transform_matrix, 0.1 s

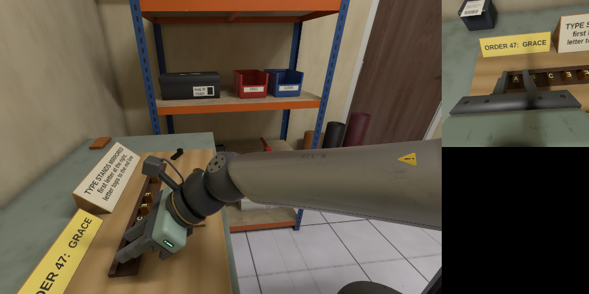R 798 16 68, 81 0 -58, 0 -100 1, 31. Camera 653 271 376, -8 -89 -44, -99 10 -2
matrix: 0.581 -0.002 0.814 0.798 0.003 -1.000 -0.004 0.016 0.814 0.005 -0.581 0.068; gripper: 0.031

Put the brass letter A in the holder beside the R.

matrix: 0.581 -0.002 0.814 0.798 0.002 -1.000 -0.004 0.015 0.814 0.003 -0.581 0.063
